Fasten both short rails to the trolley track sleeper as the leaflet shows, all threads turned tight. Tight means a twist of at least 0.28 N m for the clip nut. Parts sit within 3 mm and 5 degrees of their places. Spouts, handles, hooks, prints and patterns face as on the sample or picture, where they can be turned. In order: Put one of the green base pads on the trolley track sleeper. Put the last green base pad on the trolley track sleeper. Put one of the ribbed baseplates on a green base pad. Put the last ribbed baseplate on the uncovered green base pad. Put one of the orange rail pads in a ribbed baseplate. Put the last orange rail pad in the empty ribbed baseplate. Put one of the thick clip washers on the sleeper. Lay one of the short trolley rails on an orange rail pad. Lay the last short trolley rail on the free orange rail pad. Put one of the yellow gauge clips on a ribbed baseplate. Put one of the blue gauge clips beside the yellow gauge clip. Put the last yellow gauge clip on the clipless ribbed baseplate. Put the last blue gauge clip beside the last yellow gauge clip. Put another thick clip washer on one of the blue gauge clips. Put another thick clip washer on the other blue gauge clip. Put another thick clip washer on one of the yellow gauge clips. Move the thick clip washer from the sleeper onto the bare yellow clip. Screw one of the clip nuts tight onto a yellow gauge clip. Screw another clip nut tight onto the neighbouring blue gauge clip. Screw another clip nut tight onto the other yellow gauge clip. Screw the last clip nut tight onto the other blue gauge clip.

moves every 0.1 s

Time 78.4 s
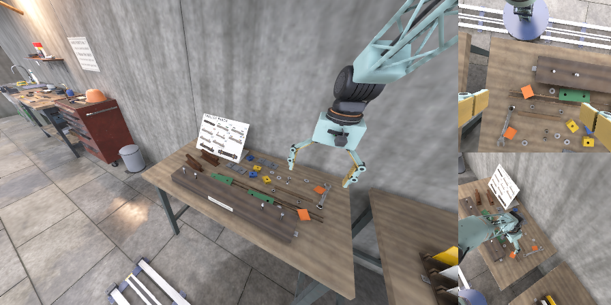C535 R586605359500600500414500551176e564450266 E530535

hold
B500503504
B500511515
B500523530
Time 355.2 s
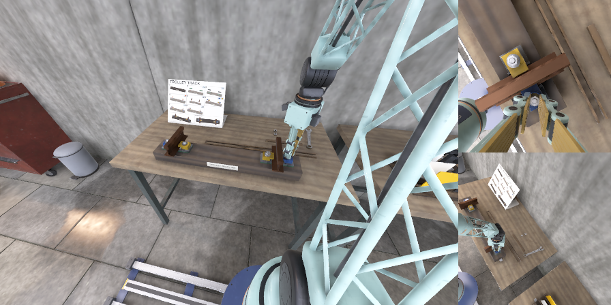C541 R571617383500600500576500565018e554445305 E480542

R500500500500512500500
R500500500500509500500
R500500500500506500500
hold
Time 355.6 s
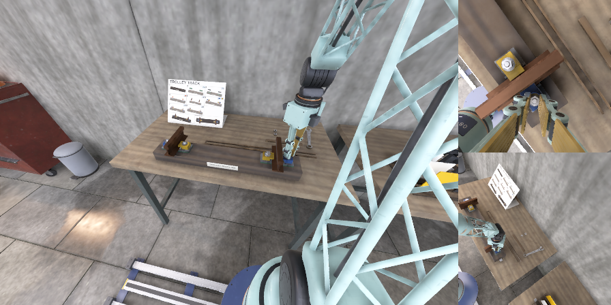C541 R571617383500600500583500556018e554445305 E480542

hold
R500500500500502500510
R500500500500502500504
hold
hold
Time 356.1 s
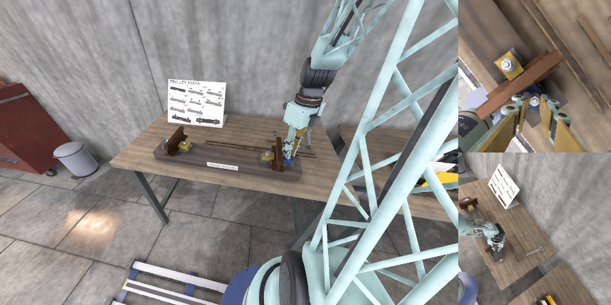C541 R571617383500600500584500555023e554445305 E480542

hold
hold
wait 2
R500494500
R500487500
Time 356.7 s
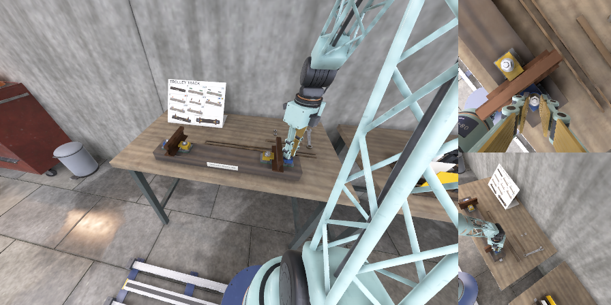C542 R571616383500600500584500554022e554445304 E480542

R500476500
R500470501500499500500
R500471505500496500500
R501478511500492500513
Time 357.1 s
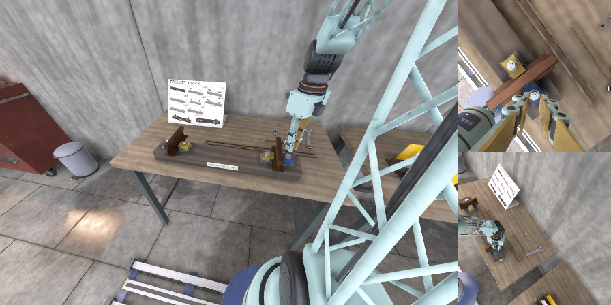C541 R571605383500600500583499556023e553443296 E480542

R502487524500485500500
R503493535499476500500
R504501546499468500500
R505506551500464500500
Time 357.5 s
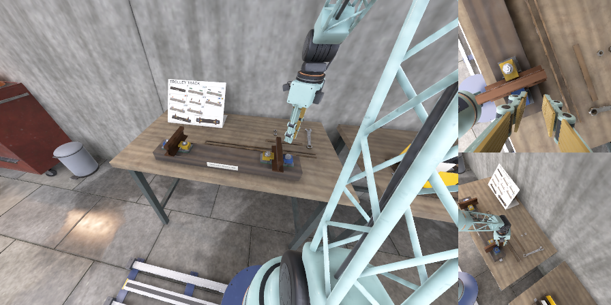C541 R572601397500600499561500580036e554445305 E480542

R505508554501462500500
R505508555501462500500
R505507555501462500500
R505508555502462500500
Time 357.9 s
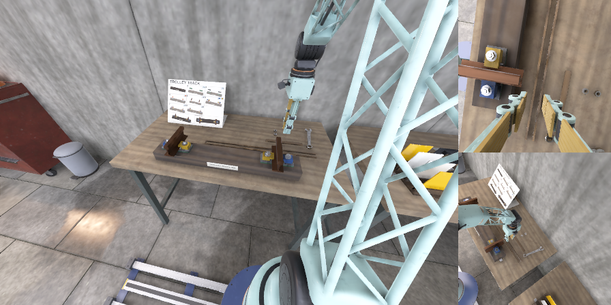C541 R574604419500600498510502599036e557453324 E480542

R505508555502462501500
R505508555502462500500
R506508555502462500500
R505509553503463500500
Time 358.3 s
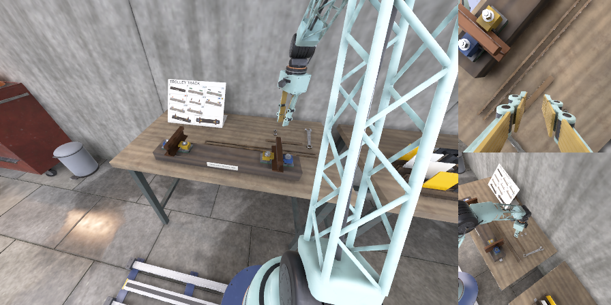C541 R576606442500600498456502590036e559463343 E480542

R505517548503467500500
R503526540503472500500
R502537530502480500500
R502543520502487500500
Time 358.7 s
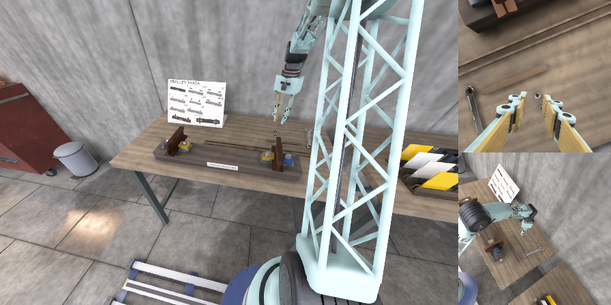C541 R578616458500600498424501564036e561474359 E480542

R501543511503493500500
R501536504503497500500
R500524500
R500516500
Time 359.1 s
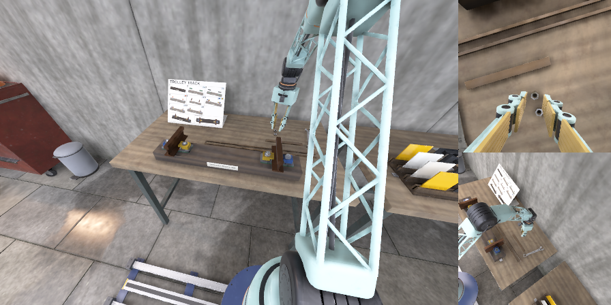C542 R578631461500600499419500559036e563480366 E480542

hold
R500502500
hold
hold
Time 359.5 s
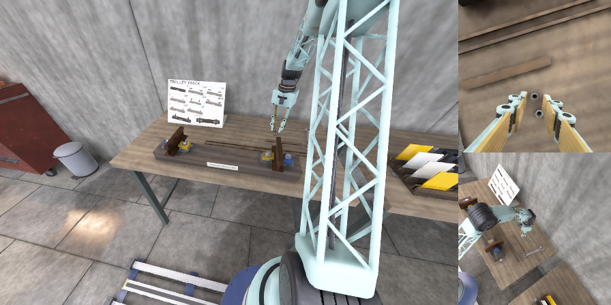C541 R578633461500600500419500559036e563480366 E480542

R500505500
R500510500
R500516500
R500518500500499500500
